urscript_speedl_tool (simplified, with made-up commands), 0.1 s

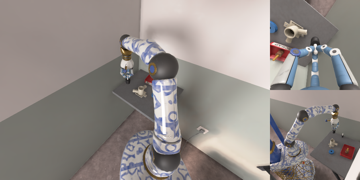R -55 473 570, -2 100 3, -81 -4 58, 6, tips 0 -9 146, 10 6 146, -10 6 146. Base. Head -12 48. Camera 1437, 0 74 67, 100 0 0

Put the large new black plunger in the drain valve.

speedl(in_tool([-0.061, -0.209, -0.007, 0.00, 0.00, 0.00]), a=5)
rq_move(255)
set_thumb([0.000, 0.000, 0.000])
set_index([0.000, 0.000, 0.000])
set_middle([0.000, 0.000, 0.000])
set_base([0.000, 0.000, 0.00])
set_head([0.00, 0.00])
